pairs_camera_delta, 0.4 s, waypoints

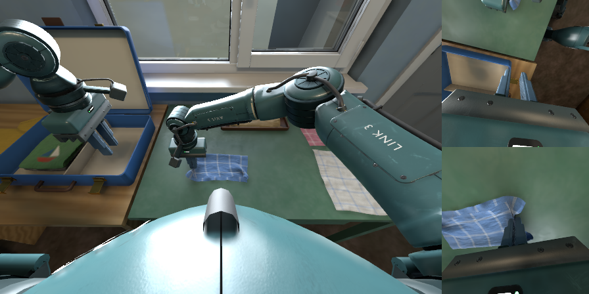R -101 65 576, 2 65 76, -100 2 2, 2. L -272 -3 381, 1 65 76, 1 76 -65, 20. Base. Head 0 50. Camera 1265, 0 -65 -76

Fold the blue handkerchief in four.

R: position x=+35 y=-25 z=-28 rotation rx=-0.1 ry=-6.6 rz=+5.6 grip=+1 | L: position x=+0 y=+0 z=+0
